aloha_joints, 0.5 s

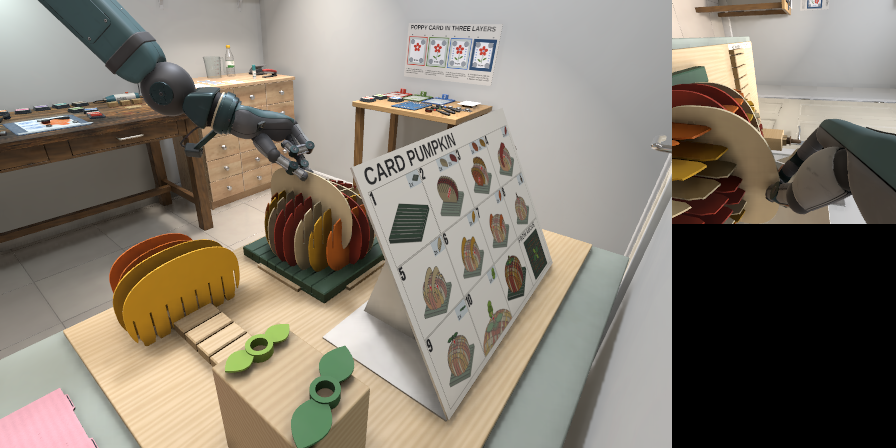R joints 84 87 53 -26 -54, 128 -792 1027, -42 -63 -65, 72 -67 18, 0, tips 15 39 125, 17 51 126, 7 45 67. Torso joints 941. Base. Camera -465 -844 1246, 88 0 -47, 1 -100 1
[1.461, 1.520, 0.933, -0.453, -0.944, 0.00, 0.015, 0.039, 0.125, 0.017, 0.051, 0.126, 0.007, 0.045, 0.067, 0.941, 0.000, 0.000, 0.000]

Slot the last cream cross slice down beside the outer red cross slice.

[1.460, 1.633, 0.800, -0.434, -0.944, 0.00, 0.016, 0.046, 0.123, 0.018, 0.047, 0.125, 0.007, 0.045, 0.067, 0.941, 0.000, 0.000, 0.000]
